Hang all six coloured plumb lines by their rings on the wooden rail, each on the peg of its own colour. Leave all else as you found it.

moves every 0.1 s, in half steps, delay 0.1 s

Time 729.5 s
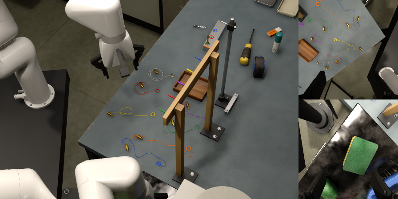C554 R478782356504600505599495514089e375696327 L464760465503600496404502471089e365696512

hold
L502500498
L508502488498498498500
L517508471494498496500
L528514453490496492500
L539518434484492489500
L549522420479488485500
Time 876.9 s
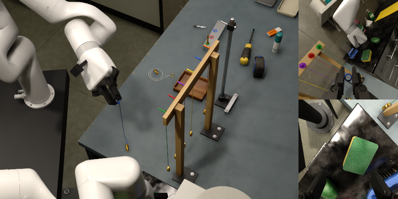C554 R478782356504600505599495514089e375696327 L461741426545515412433571478016e371695502

L500464502501508476500
L508462506501508474500
L526462511501508474500
L543462518499508476500
L561460526499508476500
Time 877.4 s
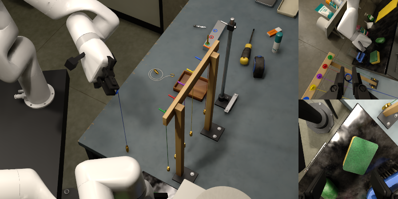C554 R478782356504600505599495514089e375696327 L462731427542506409450585483016e372695502

L577462533501508474500
L588478537501508474500
L592494536501508476500
L592504536499506484500
L592500536500502490500
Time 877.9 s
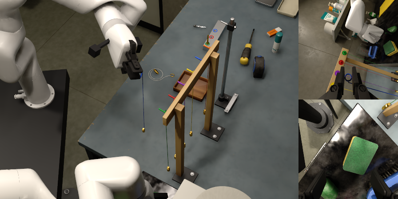C554 R478782356504600505599495514089e375696327 L481724435535499407468594487016e393699498

L592500536
L592500538e582548495
L583500533
L569500527498500498500
L551498520
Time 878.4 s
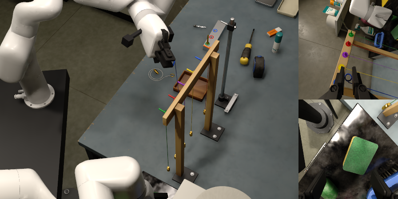C554 R478782356504600505599495514089e375696327 L504725445534498406471595488016e414710496

L535500513
L516498505
L506498502
L502500502
hold
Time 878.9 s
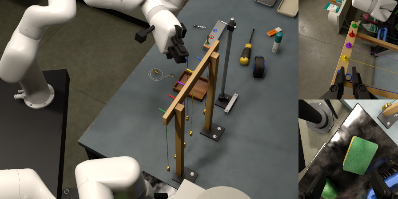C554 R478782356504600505599495514089e375696327 L512724448534497406472595487016e422716498

hold
hold
hold
hold
hold
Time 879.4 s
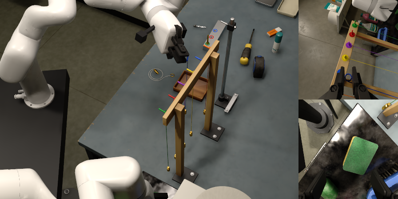C554 R478782356504600505599495514089e375696327 L512724448534497406472595486016e422716498

hold
hold
hold
hold
hold
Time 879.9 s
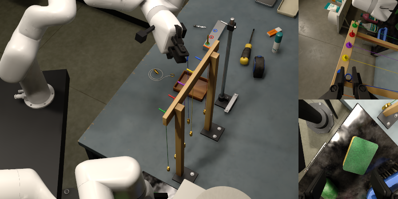C554 R478782356504600505599495514089e375696327 L512724448534497406472595486016e422716498

hold
hold
hold
hold
hold
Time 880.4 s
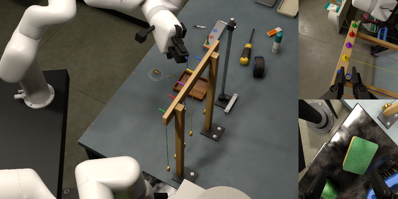C554 R478782356504600505599495514089e375696327 L512724448534497406472595486016e422716498

hold
hold
hold
hold
hold
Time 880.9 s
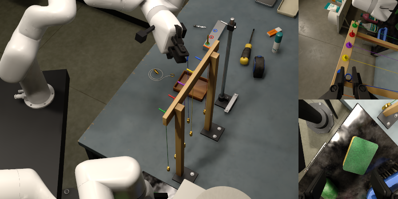C554 R478782356504600505599495514089e375696327 L512724448534497406472595486016e422716498

hold
hold
hold
hold
hold
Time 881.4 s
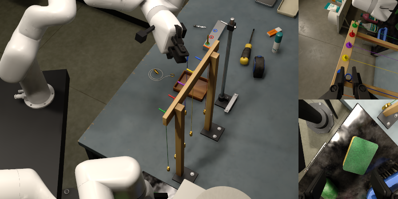C554 R478782356504600505599495514089e375696327 L512724448534497406472595486016e422716498

hold
hold
hold
hold
hold
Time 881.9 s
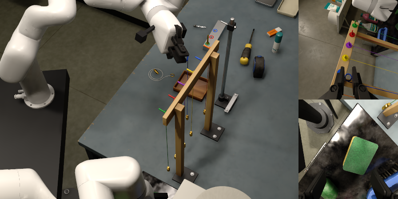C554 R478782356504600505599495514089e375696327 L512724448534497406472595486016e422716498

hold
hold
hold
hold
hold
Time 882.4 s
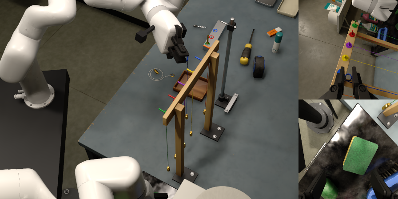C554 R478782356504600505599495514089e375696327 L512724448534497406472595486016e422716498

hold
hold
hold
hold
hold
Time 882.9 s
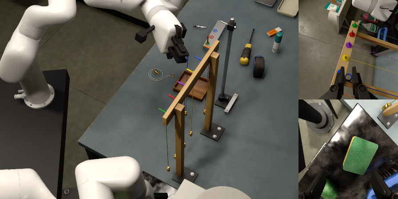C554 R478782356504600505599495514089e375696327 L512724448534497406472595486016e422716498

hold
hold
hold
hold
hold
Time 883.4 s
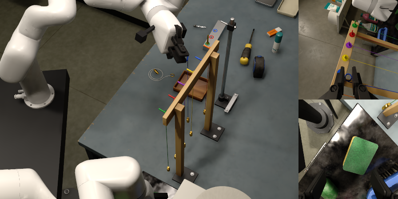C554 R478782356504600505599495514089e375696327 L512724448534497406472595486016e422716498

hold
hold
hold
hold
hold
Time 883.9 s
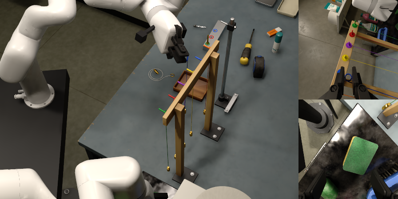C554 R478782356504600505599495514089e375696327 L512724448534497406472595486016e422716498

hold
hold
hold
hold
hold
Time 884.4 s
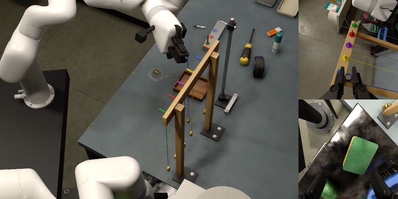C554 R478782356504600505599495514089e375696327 L512724448534497406472595486016e422716498

hold
hold
hold
hold
hold
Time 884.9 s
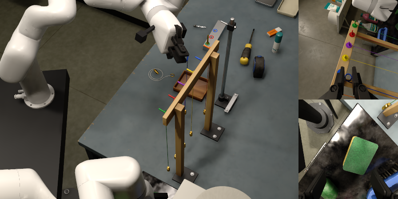C554 R478782356504600505599495514089e375696327 L512724448534497406472595486016e422716498

hold
hold
hold
hold
hold
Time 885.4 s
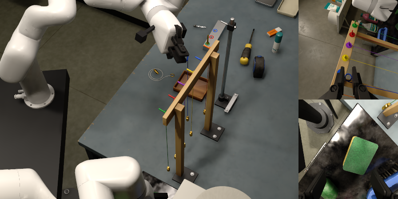C554 R478782356504600505599495514089e375696327 L512724448534497406472595486016e422716498

hold
hold
hold
hold
hold
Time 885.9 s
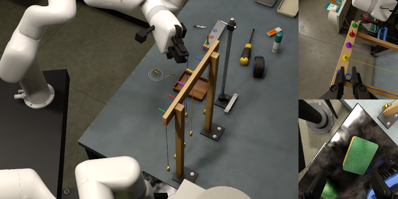C554 R478782356504600505599495514089e375696327 L512724448534497406472595486016e422716498

hold
hold
hold
hold
hold
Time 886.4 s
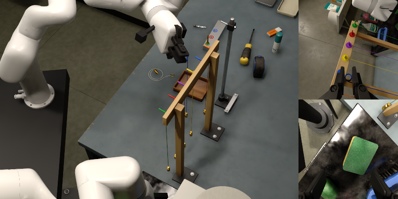C554 R478782356504600505599495514089e375696327 L512724448534497406472595486016e422716498

hold
hold
hold
hold
hold
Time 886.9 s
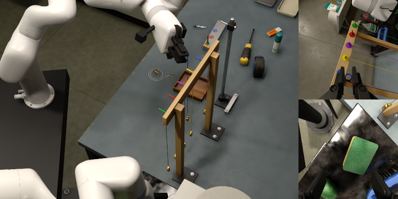C554 R478782356504600505599495514089e375696327 L512724448534497406472595486016e422716498

hold
hold
hold
hold
hold
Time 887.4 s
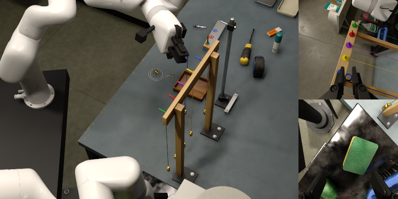C554 R478782356504600505599495514089e375696327 L512724448534497406472595486016e422716498

hold
hold
hold
hold
hold
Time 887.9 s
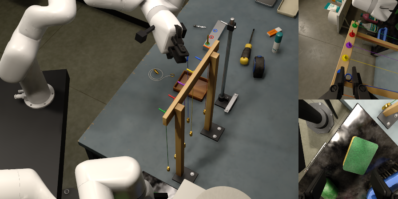C554 R478782356504600505599495514089e375696327 L512724448534497406472595486016e422716498

hold
L500492500
L500484498
L504476496
L508476494
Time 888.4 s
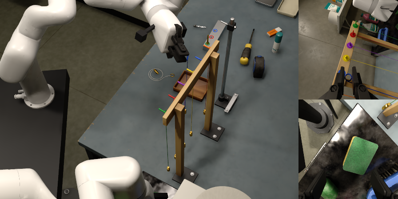C554 R478782356504600505599495514089e375696327 L512723448534496406472595486016e421716498

L514482491
L516488491
L516496491
L516500491
L516502489
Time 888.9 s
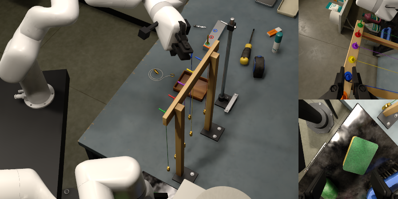C554 R478782356504600505599495514089e375696327 L515719446534497406472595487016e424718498

L518504489
L516504491
L516502491
L514504489
L514504491
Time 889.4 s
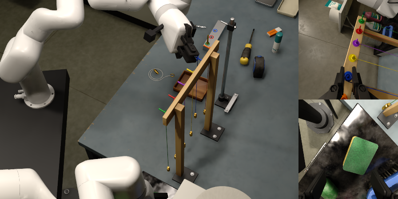C554 R478782356504600505599495514089e375696327 L519720443534497406472595487016e427722498

L508504496
hold
hold
hold
hold
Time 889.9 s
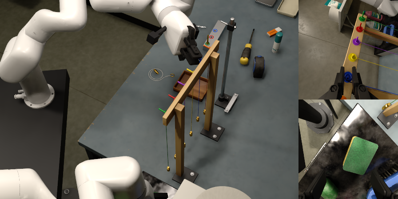C554 R478782356504600505599495514089e375696327 L520720442534497406472595486016e429724498

hold
hold
hold
hold
hold
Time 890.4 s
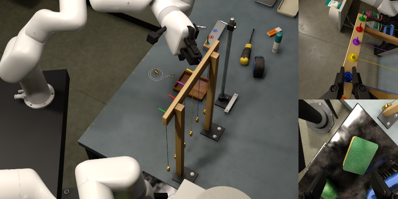C554 R478782356504600505599495514089e375696327 L520720442534497406472595487016e429724498

hold
hold
hold
L500500500500500500515
hold
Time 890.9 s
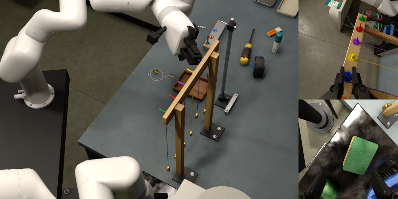C554 R478782356504600505599495514089e375696327 L520720442534497406472595487016e429724498

hold
hold
hold
L494498504
L484494511
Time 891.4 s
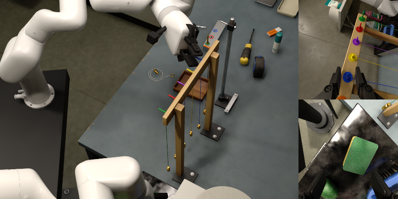C554 R478782356504600505599495514089e375696327 L520720442534497406472595487031e429724498

L467490521
L453490528500500500529
L441496534
L437504539502500500540
L434514543502500500540
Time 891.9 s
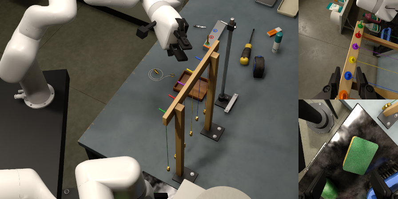C554 R478782356504600505599495514089e375696327 L512719447535496406472595486041e420715498

L432522545500502500531
L436528541500502502500
L447526532
L467516519
hold
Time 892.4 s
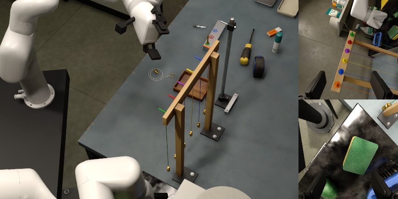C554 R478782356504600505599495514089e375696327 L496724457535497406472595486089e409706500

hold
hold
hold
hold
hold
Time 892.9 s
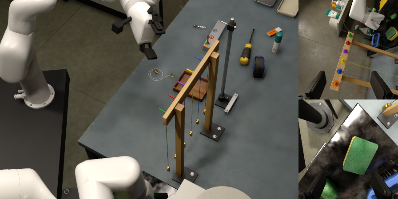C554 R478782356504600505599495514089e375696327 L494725458534497406472595487089e408706501

L500500500
hold
hold
hold
hold
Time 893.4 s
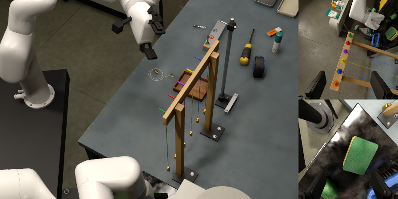C554 R478782356504600505599495514089e375696327 L494725458534497406472595487089e408706501

hold
hold
hold
hold
hold
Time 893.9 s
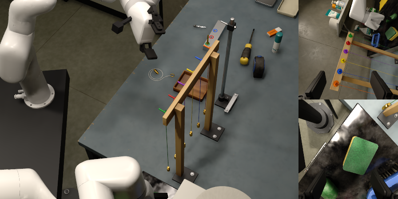C554 R478782356504600505599495514089e375696327 L494725458534497406472595487089e408706501

hold
hold
hold
hold
hold
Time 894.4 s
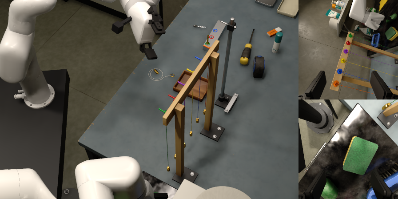C554 R478782356504600505599495514089e375696327 L494725458534497406472595487089e408706501

hold
hold
hold
hold
hold
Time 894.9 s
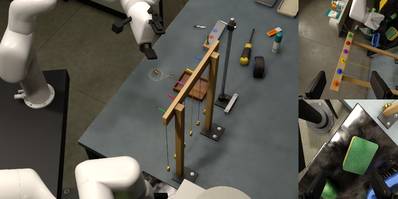C554 R478782356504600505599495514089e375696327 L494725458534497406472595487089e408706501

hold
hold
hold
hold
hold
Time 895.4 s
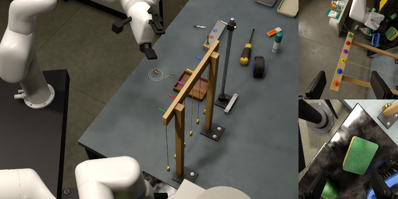C554 R478782356504600505599495514089e375696327 L494725458534497406472595487089e408706501

hold
hold
hold
hold
hold
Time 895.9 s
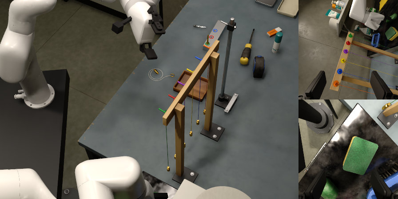C554 R478782356504600505599495514089e375696327 L494725458534497406472595487089e408706501

hold
hold
hold
hold
hold
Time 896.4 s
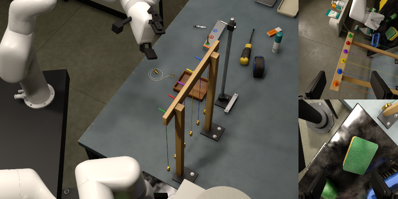C554 R478782356504600505599495514089e375696327 L494725458534497406472595487089e408706501

hold
hold
hold
hold
hold
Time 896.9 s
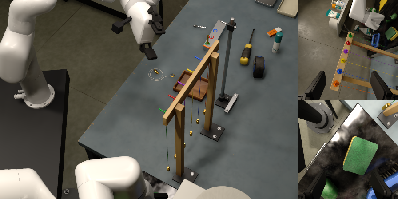C554 R478782356504600505599495514089e375696327 L494725458534497406472595487089e408706501

hold
hold
hold
hold
hold
